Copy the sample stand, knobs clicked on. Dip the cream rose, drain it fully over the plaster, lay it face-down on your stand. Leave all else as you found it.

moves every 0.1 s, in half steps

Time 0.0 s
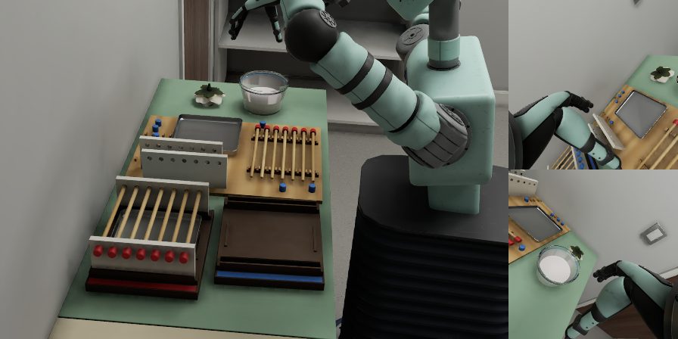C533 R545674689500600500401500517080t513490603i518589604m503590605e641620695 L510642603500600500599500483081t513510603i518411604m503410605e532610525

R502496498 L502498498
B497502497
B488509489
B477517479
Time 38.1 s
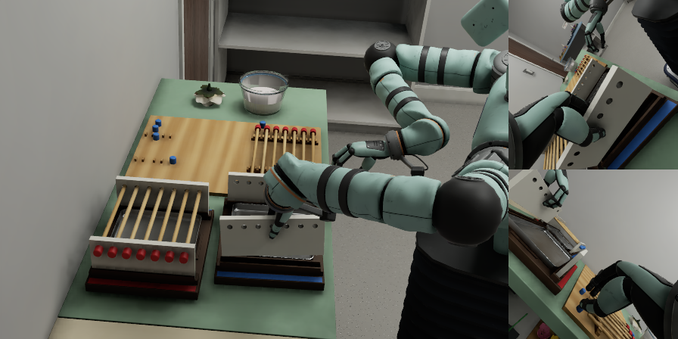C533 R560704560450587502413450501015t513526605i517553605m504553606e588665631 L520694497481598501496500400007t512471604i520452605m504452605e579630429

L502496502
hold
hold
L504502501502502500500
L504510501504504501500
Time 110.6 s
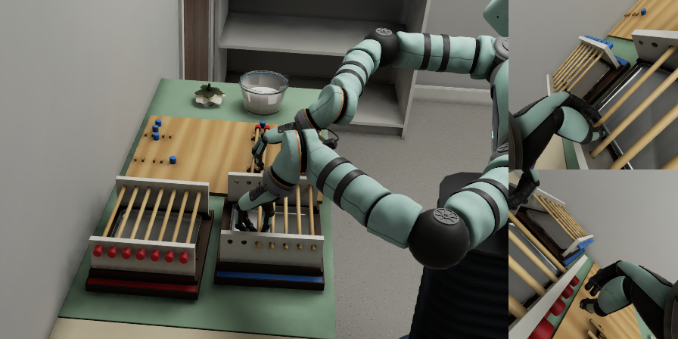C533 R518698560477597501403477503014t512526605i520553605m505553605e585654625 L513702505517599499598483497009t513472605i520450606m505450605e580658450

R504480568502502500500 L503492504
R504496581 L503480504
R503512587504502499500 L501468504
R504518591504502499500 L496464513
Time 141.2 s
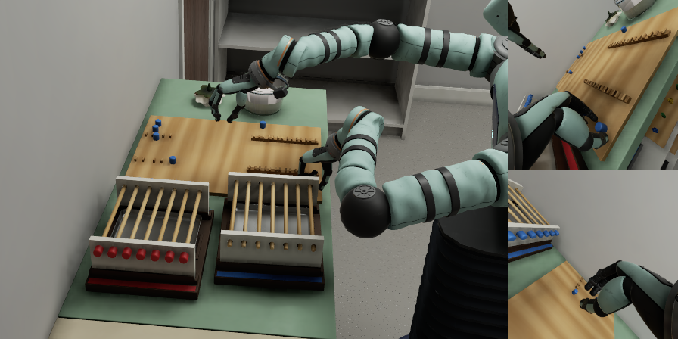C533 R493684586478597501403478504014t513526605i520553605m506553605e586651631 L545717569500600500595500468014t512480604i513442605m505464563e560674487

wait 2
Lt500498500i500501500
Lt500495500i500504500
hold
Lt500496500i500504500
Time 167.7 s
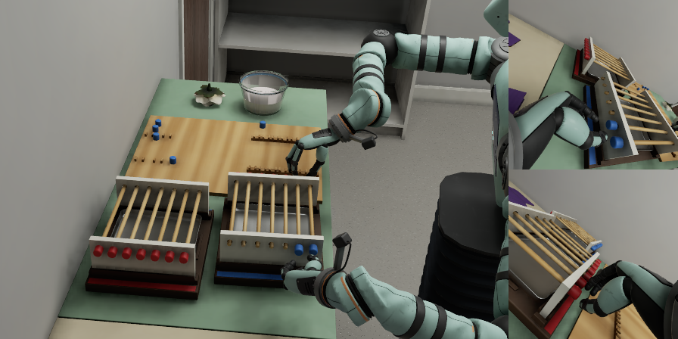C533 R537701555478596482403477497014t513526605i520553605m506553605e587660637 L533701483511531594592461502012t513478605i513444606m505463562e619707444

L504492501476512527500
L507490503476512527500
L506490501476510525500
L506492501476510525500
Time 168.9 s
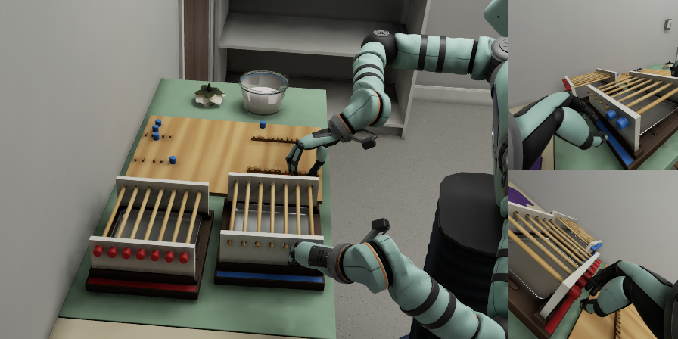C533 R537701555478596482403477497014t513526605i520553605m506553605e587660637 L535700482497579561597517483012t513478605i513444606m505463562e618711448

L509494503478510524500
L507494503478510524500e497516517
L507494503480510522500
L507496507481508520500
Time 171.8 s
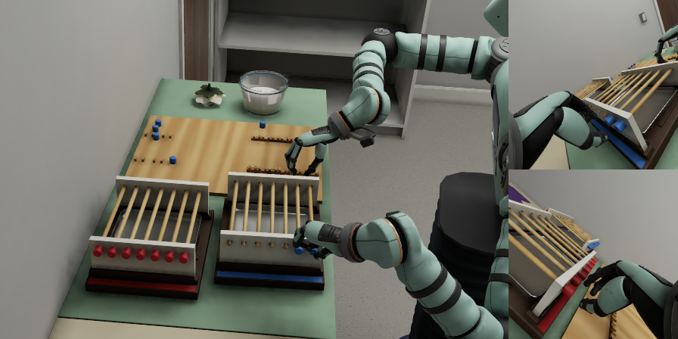C533 R537700558477596483403476499016t513526605i524558606m506553605e587660639 L536693484482589543590533470016t513478605i513437606m505463562e618713450

Ri496496499 L503432493i500505499e473458472
Ri496496499 L504432497e475454472
L502442500e480460479
L502458502e485472486
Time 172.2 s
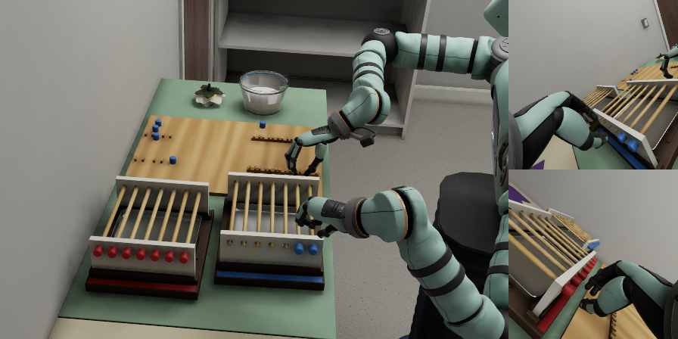C533 R537700558477596483403476499014t513526605i520553605m506553605e587660639 L536680483482589543589533470015t513479605i513441605m505463562e613703444

L502476502
L502490502
hold
hold
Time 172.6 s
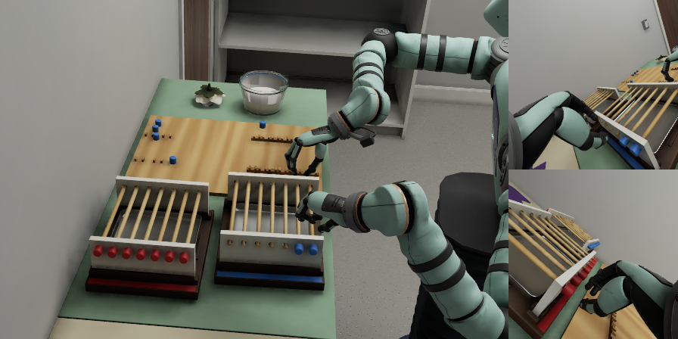C533 R537700558477596483403476499014t513526605i520553605m506553605e587660639 L536679484482588543589533470015t513479605i513441605m505463562e612701443

B502500498
B512503487
B527506472
R492504503 B539509459
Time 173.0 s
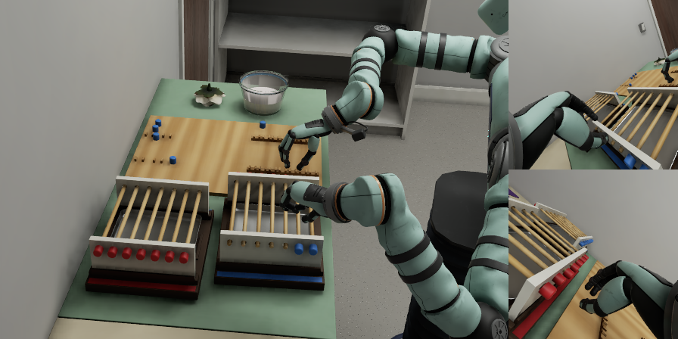C533 R530699565475596485403476504014t513526605i520553605m506553605e585660642 L525678491484588544587534465015t513479605i513441605m505463562e601701446

B544510454
B541509457
B531507467
B515503484
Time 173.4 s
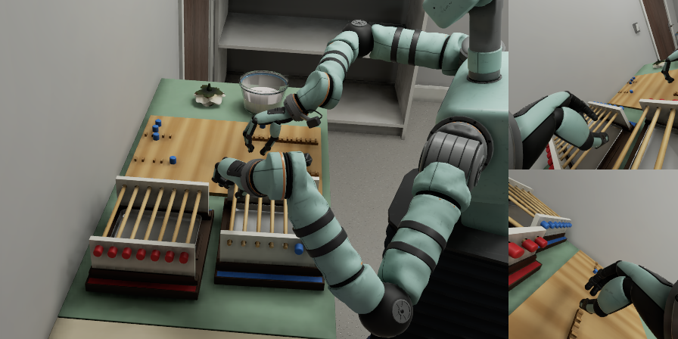C533 R512702583475596487404477516014t513526605i520553605m506553605e578660653 L498680510490589545583532454015t513479605i513441605m505463562e570701456

hold
hold
hold
hold
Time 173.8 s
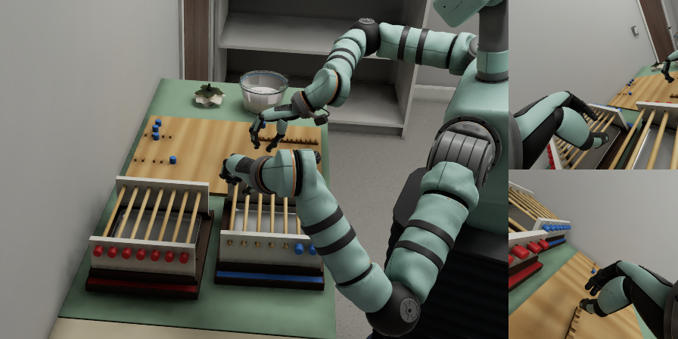C533 R516700582474596488404476515014t513526605i520553605m506553605e578660654 L502678509489588546583533455015t513479605i513441605m505463562e569701456

hold
hold
R506494501 L508494501
hold
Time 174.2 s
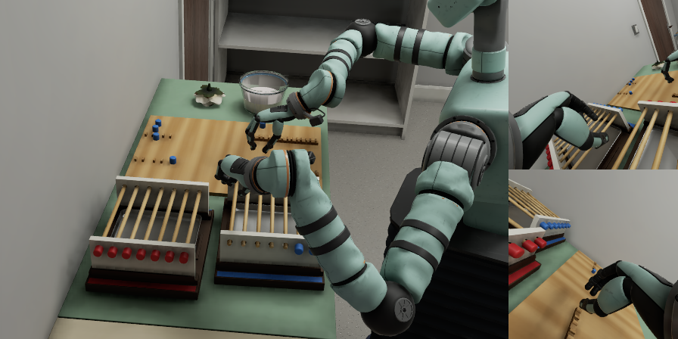C533 R514700582474596487404476515014t513526605i520553605m506553605e578660654 L501679510490588545583533455015t513479605i513441605m505463562e569701457

hold
R519498507 L495488517498494498500
R537498512 L484480537495488497500
R553498515 L478472559493482493500
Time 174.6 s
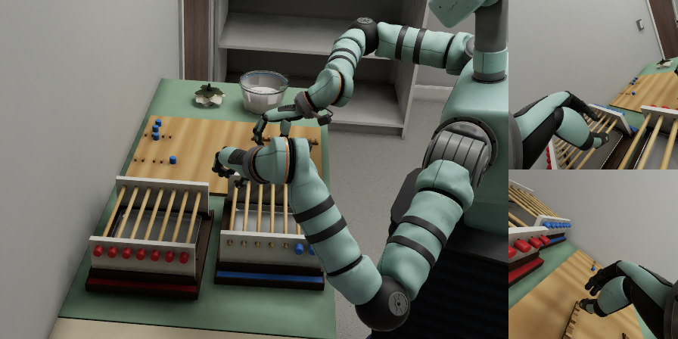C533 R520701584474596487404476516014t513526605i520553605m506553605e579660656 L498677515489590542586530459015t513479605i513441605m505463562e566698456

R562496517 L473468574490476492500e438430505
R553496515 L469472585490472492500e430424517
R538498509 L463482590490470492500e424418532
R521498504 L461496588490470492500e423428548
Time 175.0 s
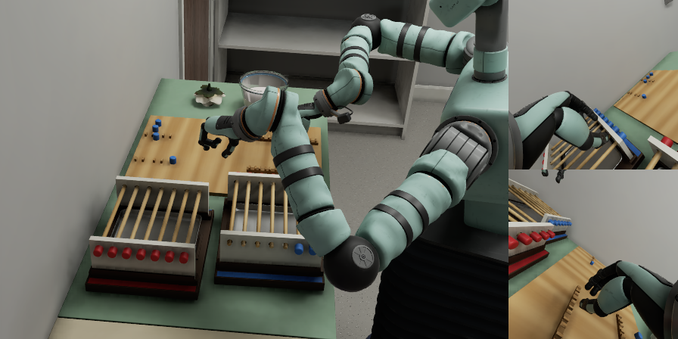C533 R530700587474596487404476516014t513526605i520553605m506553605e582659661 L490673533488594532595520477015t513479605i513441605m505463562e551680459

L463506588490470492500e423450569
L463514588490470492500e425472589
L463520590490470492500e431486602
R504496501 L465524590488470492500e439496611
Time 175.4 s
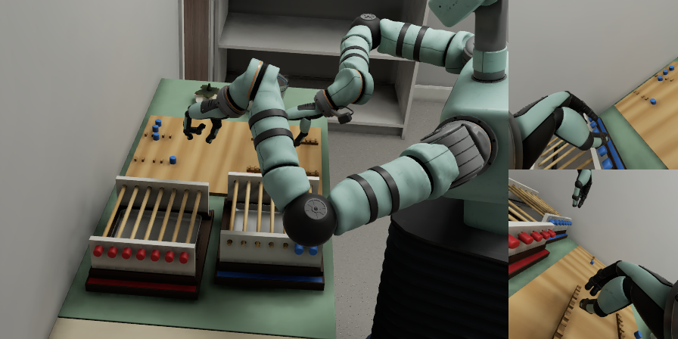C533 R530701586474596487404476516014t513526605i520553605m506553605e582659661 L481678552489597521599511498015t513479605i513441605m505463562e535672477

L467528589488472492500
L467534589490472492500
L467538585491472494500
L470544581491474494500
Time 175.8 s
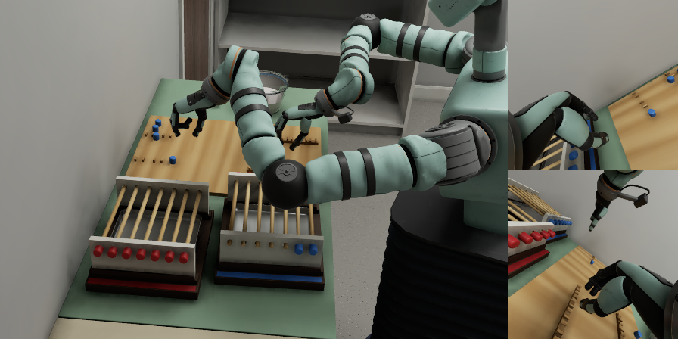C533 R530700587474596487404476516014t513526605i520553605m506553605e582659661 L473686571493599511598505519015t513479605i513441605m505463562e526671502

L471552578490476492500
L473558574491478494500
L476564569491478496500
L478564561493480495500
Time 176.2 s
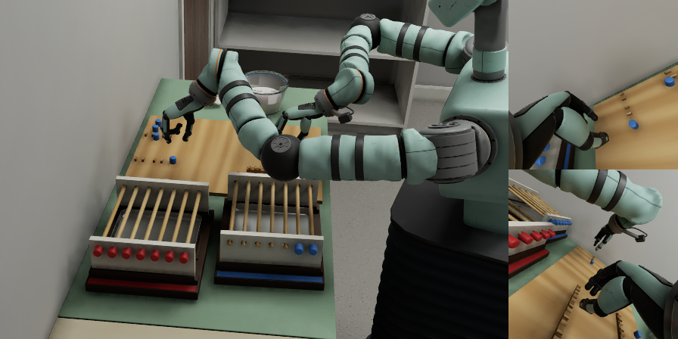C533 R530700587474596487404476516014t513526605i520553605m506553605e582659661 L466700586498600503593501536015t513479605i513441605m505463562e526672526

L481560554495484495500
L487546541495488497500
L494530525496492499500
L500514512
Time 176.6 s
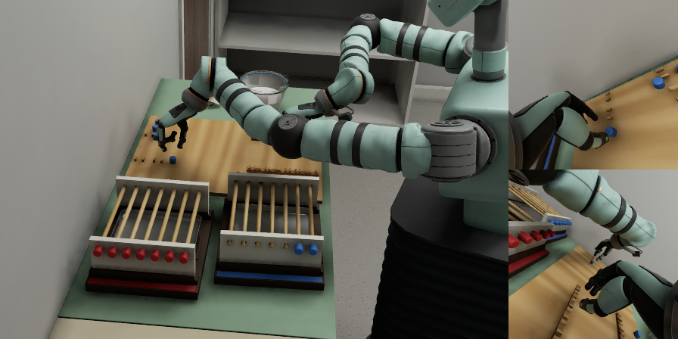C533 R530700587474596487404476516014t513526605i520553605m506553605e582659661 L463710594500600499590500544015t513479605i513441605m505463562e530670544

hold
L504498499
hold
L506498499500498500500
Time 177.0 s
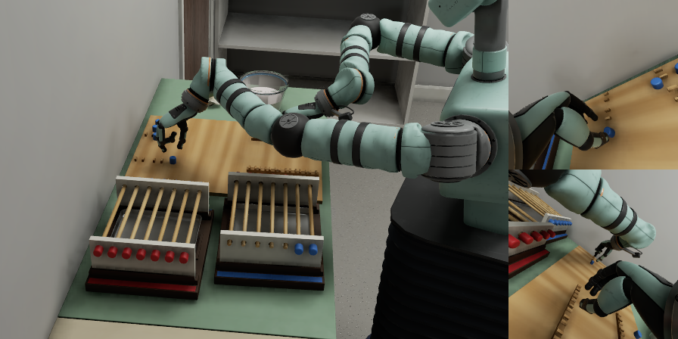C533 R530700587474596487404476515014t513526605i520553605m506553605e582659661 L462710594500600500590500544015t513479605i513441605m505463562e531670545

hold
L504496499
hold
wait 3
L506496497
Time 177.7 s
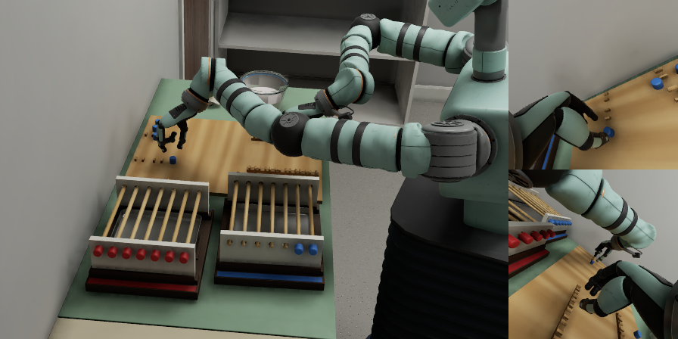C533 R530700587474596487404476516014t513526605i520553605m506553605e582659661 L462710594500600500590500544015t513479605i513441605m505463562e531670545

R502498498 L507496495
hold
hold
hold
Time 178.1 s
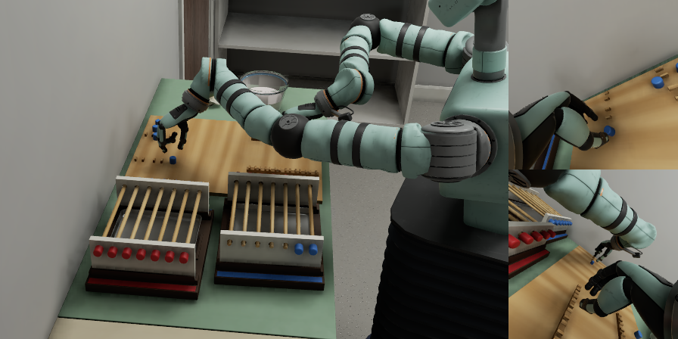C533 R530701586474596487404476516014t513526605i520553605m506553605e582659661 L463710593500600500590500544015t513479605i513441605m505463562e531671544

R502496500 L506512497
L506528497
L506530497
L506524497
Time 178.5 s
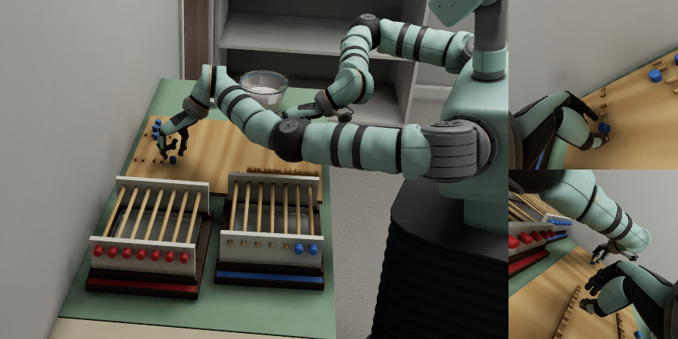C533 R530700586474596487404476516014t513526605i520553605m506553605e582659661 L463715593500600499590500544015t513479605i513441605m505463562e531673544

L504512497
hold
hold
Lt500497500i500503500
Lt500495500i500505500
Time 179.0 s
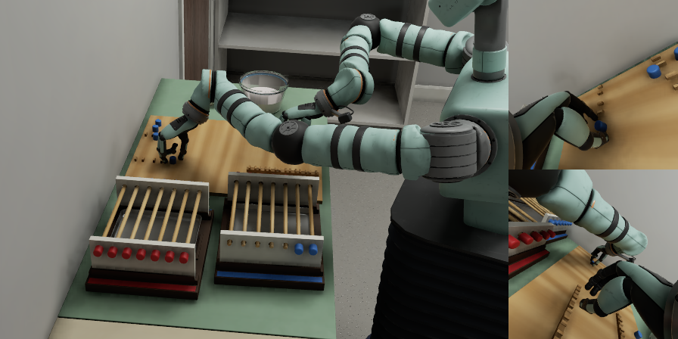C533 R530700586474596487404476515014t513526605i520553605m506553605e582659661 L463717593500600500590500544014t513479605i513442605m505463562e531674544

Li500505500
Lt500495500i500505500
Lt500495500i500506500
Li500506500
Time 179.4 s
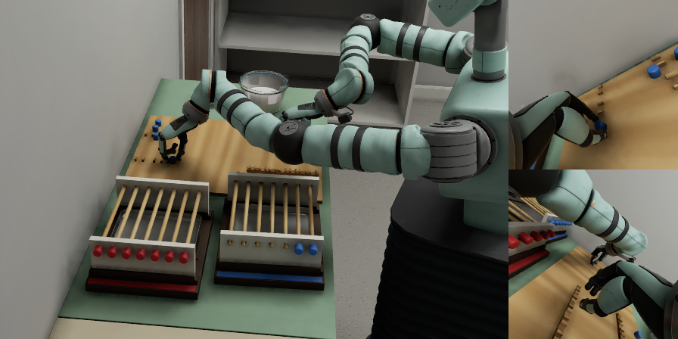C533 R530700586474596487404476516014t513526605i520553605m506553605e582659661 L463717593500600500590500544006t513474605i513447606m505463562e531674544

Lt500498499i500503499
Lt500494498i501507498m500501499
Lt501489496i502510496m500500497
Lt501487496i502512496
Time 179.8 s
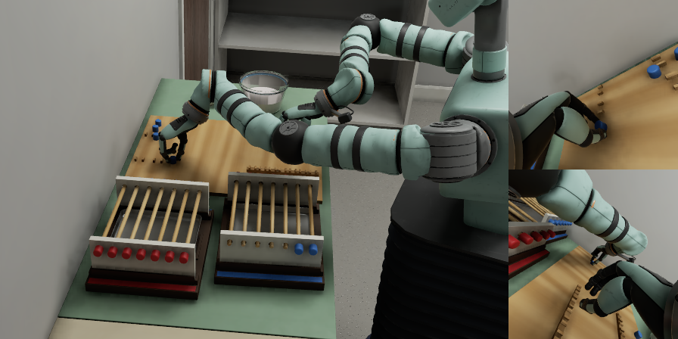C533 R530700586474596487404476516014t513526605i520553605m506553605e582659661 L463717593500600500590500544004t513473604i513449606m505463561e531674544

Lt501487496i502513496m500500497
Lt500489497i501510497m500500497
Lt500493498i501506498
Lt500494498m500500497
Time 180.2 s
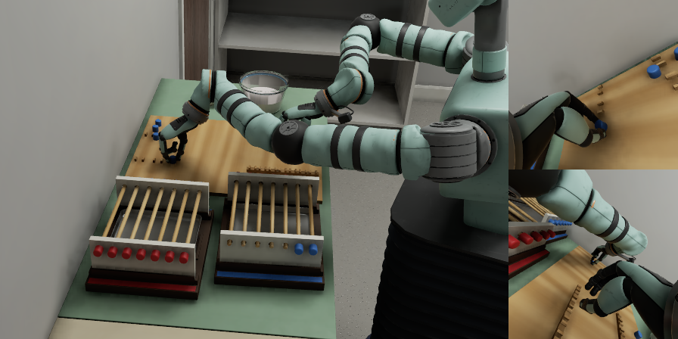C533 R530700586474596487404476516014t513526605i520553605m506553605e582659661 L463717593500600500590500544004t513473604i513450606m505463557e531674544

Li501505498
R503498495 L504494499
R503498483500496500500 L504476497t501494499
R504496467500492500500 L503456491502500500500
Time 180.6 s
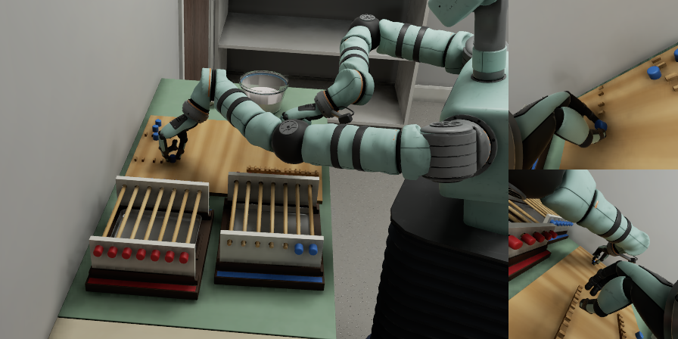C533 R530701585475596487404476514014t513526605i520553605m506553605e581659660 L463715593500600500590500544004t513473604i513449605m505463555e531673544

R505496446500490500500 L494440479504500499500
R505498428498486500500 L485428464506500499500
R506500420498484500500 L481420453510500498500
R506500422500484500500e478504447 L479420443512498498500
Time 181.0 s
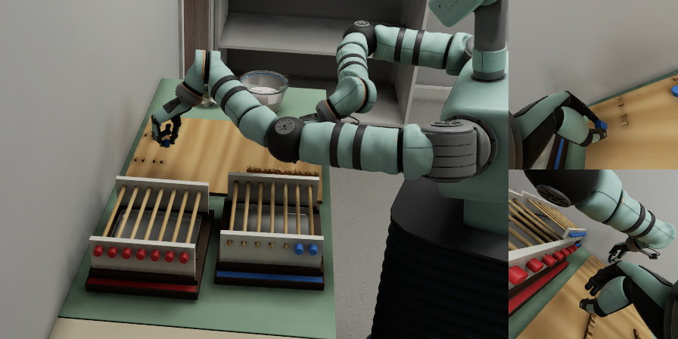C533 R531701570476596484403477505014t513526605i520553605m506553605e577661650 L459701586501600505590497544004t513473605i513449605m505463555e528668537

R506500432500486500500e483500452 L484426434514498498500e481472440
R504498444498490500500 L490434424516498499500
R503496459 L503446414520496498500t501493498i501506498
R503496471 L514462406524496496500t501492498i501508498
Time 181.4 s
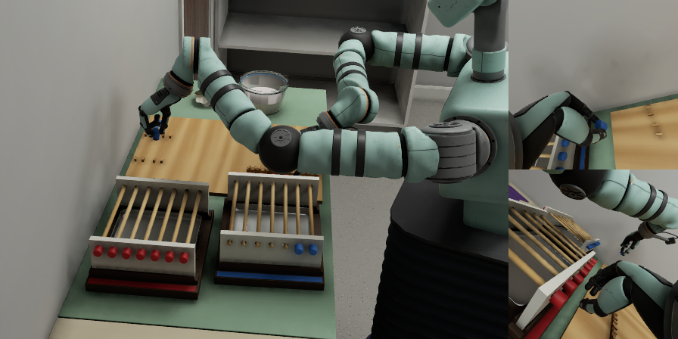C533 R531701557478596482403477498014t513526605i520553605m506553605e573661640 L457687570502598518589490545004t513473605i513449605m505463555e524665519

R503496485500498502500 L521476403525498493500t501491497i501509497m500500499
L527486404525498493500t501489497i501510497m500499498
L532492405526496495500t502488496i502511496
R502498502 L534494405528496495500t502487496i502512496
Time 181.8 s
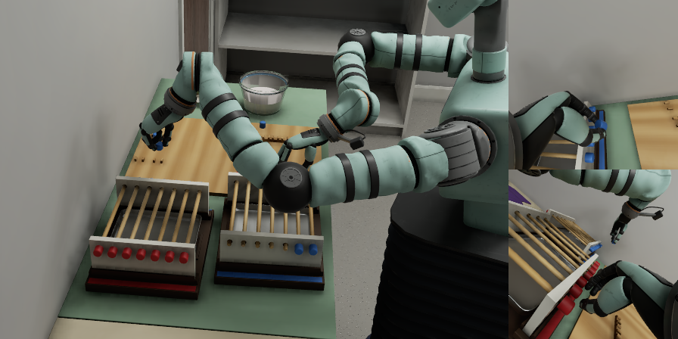C533 R531701555477596482403476497014t513526605i520553605m506553605e573661638 L462683549504593537587478544004t513472604i513450605m505462554e527670494

L537494404529496493500m500500499
L542496405529496493500t501488496
L546496408530498495500
Ri500499500 L549496410531498494500e569514410
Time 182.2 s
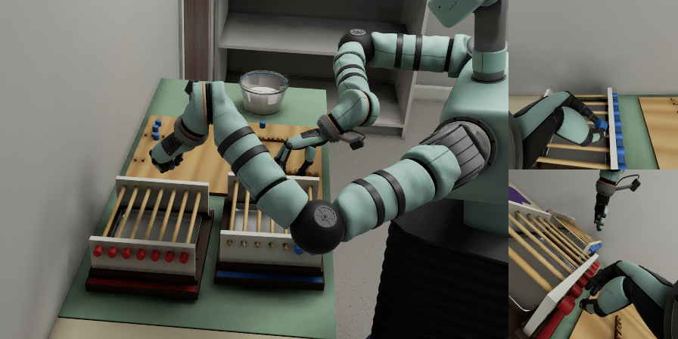C533 R531701555477596482403476497014t513526605i520553605m506553605e573661638 L471682528506582557585466540003t513472604i513450605m505462553e540672470

R504496501 L553498411531496492500e573520422
L555500413531496492500e577526431
L556500417531496494500e577536443
L558502418533496494500e575546456
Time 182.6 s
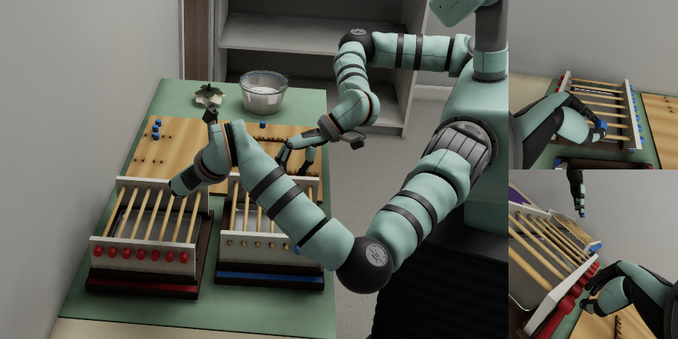C533 R531701555477596482403476497014t513526605i520552605m506553605e573661639 L482681510507566575583454532003t513472604i513450605m505462553e557678453

L563508420533496492500e575556466
L566512425533496492500e577562476
L571520432535496494500e579564486
L577526443535496494500e584564493
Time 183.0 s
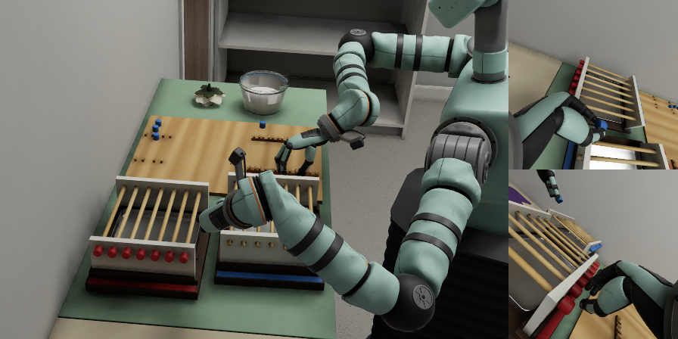C533 R531701555477596482403476497014t513526605i520552605m506553605e573661639 L496684494507544590580443521003t513472604i513450605m505462553e575691447

L581534453535496494500e586566503
L582540461535496494500e587564511
Ri500501500 L583542467537496491500e589560519
L582544473535498492500e588554525
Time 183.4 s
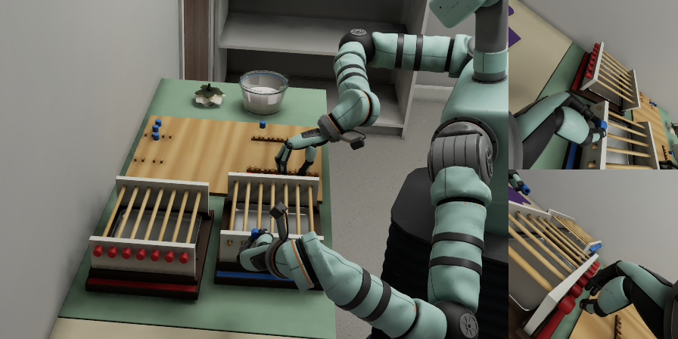C533 R531701555477596482403476497014t513526605i520552605m506553605e573661639 L514691485505518598576436507003t513472604i513450605m505462553e595705449

L570546483530498495500
L554544494524498496500
L532536508514498498500
L514528520
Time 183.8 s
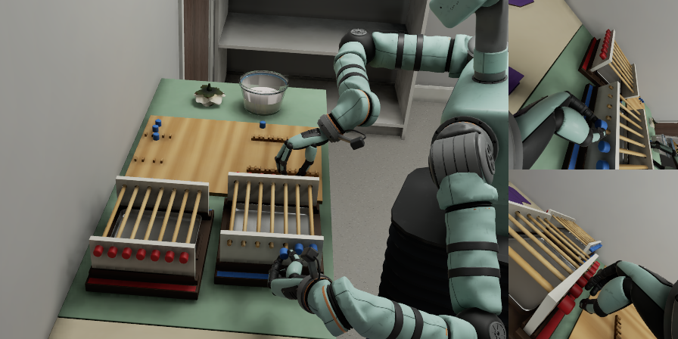C533 R531701555477596482403476497014t513526605i520553605m506553605e573661639 L526700484504500600575434498003t513472604i513450605m505462553e609714456

L505516515t501490497i502510497
Lt500494498i501507498
Lt500495499i501506499m500500501
hold
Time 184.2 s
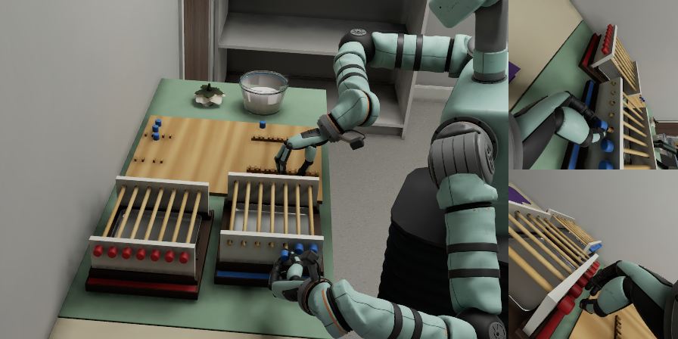C533 R531701555477596482403476497014t513526605i520553605m506553605e573661639 L526702486504500600575433497004t513472604i513449606m505462553e610715457

Li501506498m500501502
hold
hold
hold
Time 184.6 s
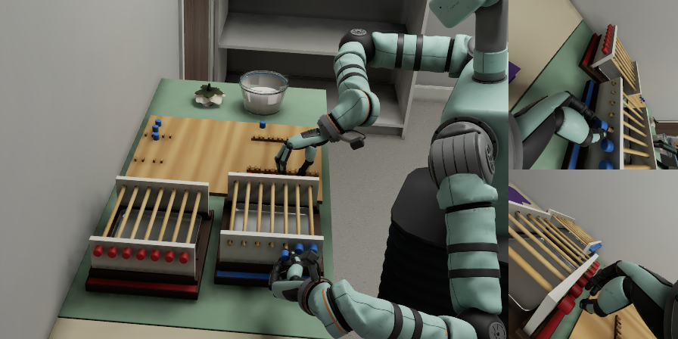C533 R531701555477596482403476497014t513526605i520553605m506553605e573661639 L526702486504500600574433497004t513473605i513449605m505463555e610715457

L502496502
R502496502 L501496504
hold
hold
hold
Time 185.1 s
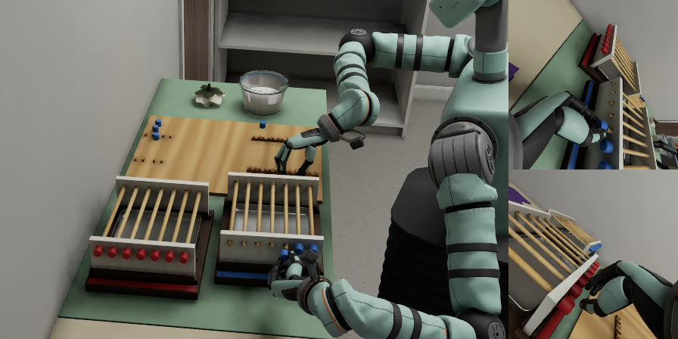C533 R531701555477596482403476497014t513526605i520553605m506553605e573661639 L526702486504500600574433497004t513473605i513449605m505463555e610715457

L503496508500504500500
L502498514500506500500
L503498516e491506508
L503496516
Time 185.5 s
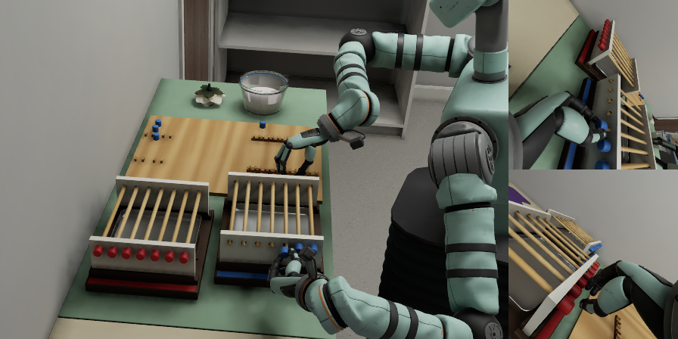C533 R531701555477596482403476497014t513526605i520553605m506553605e573661639 L526702489506500600574433495004t513473605i513450605m505463555e609716458

L504496511
R504496499
Lt501494498
Ri501500500 Lt501493498i501506499
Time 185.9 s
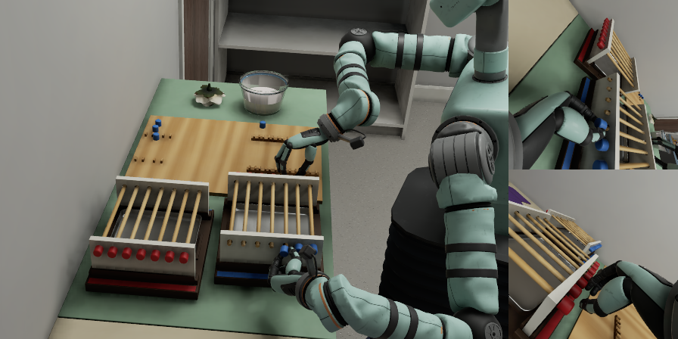C533 R531701555477596482403476497014t513526605i520553605m506553605e573661639 L526702489506500600574433495002t513471604i514450605m505463555e609716458

Lt501492498i501508498m500499499
Lt501491497i501510497
Lt501490497i501511496m500499498
Lt501494498i501507498
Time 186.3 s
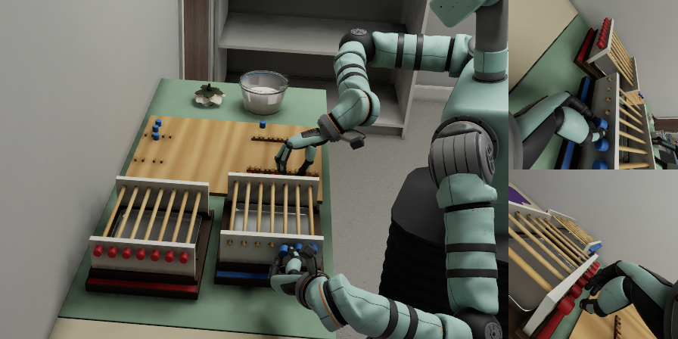C533 R531701555477596482403476497014t513526605i520552605m506553605e573661638 L526702490507500600574433495002t513471604i513451605m505462553e609716458

L502496502t501496499i501504499m500501500
L503496504m500501501
L503498508m500501502
Ri499501501
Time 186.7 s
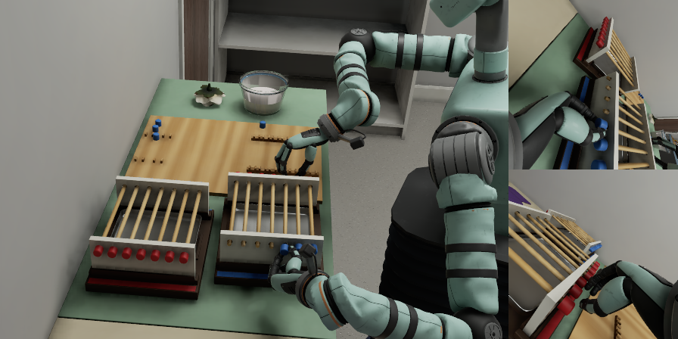C533 R531701555477596482403476497014t513526605i520552605m506553605e573661638 L526702491506500600574433495002t513472604i514450605m505463554e609716458

Lt500496499i500504499
Lt500499500i500501500m500500499
Ri500499500 Lt500501500i500499500
Lt500501500i500499500
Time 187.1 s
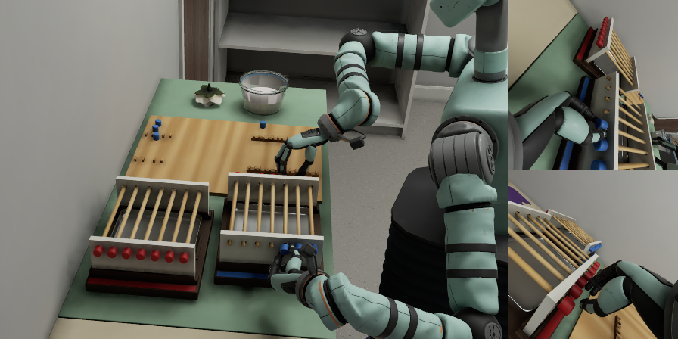C533 R531701555477596482403476497014t513526605i520553606m506553605e573661638 L526702491506500600574433495004t513473605i513449606m505463554e609716459

Lt500502500i500498500
Ri500500499 Lt500502500i500497500
Lt500504500i500495500m500500501
Lm500500504
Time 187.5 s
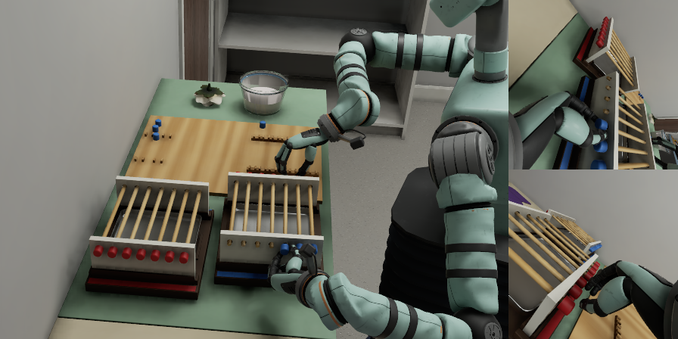C533 R531701555477596482403476497014t513526605i520552605m506553605e573661638 L526702491506500600574433495009t513476605i513446606m505463554e609716459

Li499497500
Lm500500505
L504496499m500500504
L502496487m500500504
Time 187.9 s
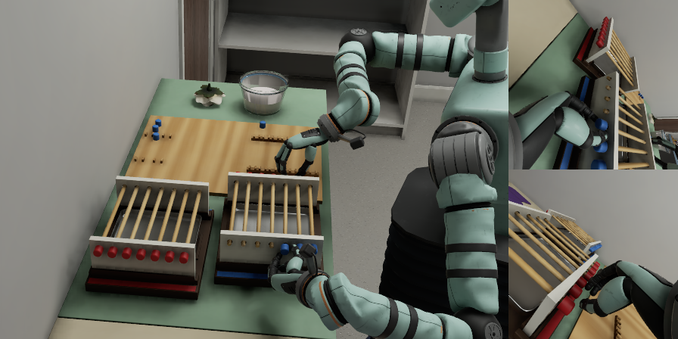C533 R531701555477596482403476497014t513526605i520553605m506553605e573661638 L526702490506500600574433495011t513477605i513443606m505464560e609716458

L502496477m500500502
L502498475m500500502
L502498477
L502496487
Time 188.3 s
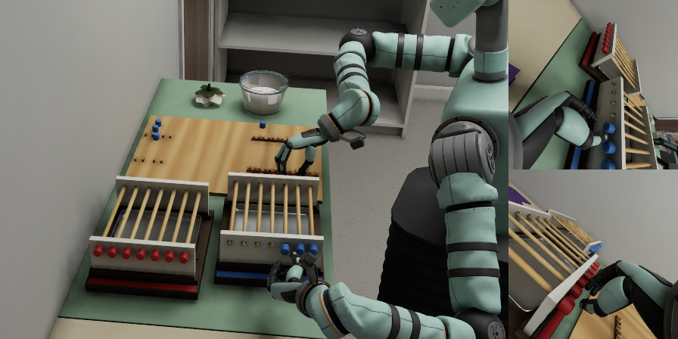C533 R531701555477596482403476497014t513526605i520553605m506553605e573661638 L526703485506500600574433495011t513477605i513443606m505464562e609714456

hold
hold
hold
Le507482482
Le518458464
